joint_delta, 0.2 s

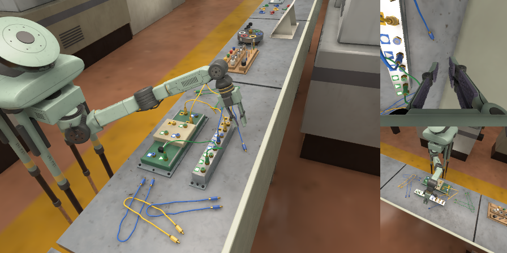R joints -40 104 65 30 94 91 -91, 933 259 188, 42 -12 -90, 90 17 40, 24. Torso joints 595. Base. Camera 1174 -591 893, -39 67 -63, 90 43 -9

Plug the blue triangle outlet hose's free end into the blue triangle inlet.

R498462517508511478413500 B500500500
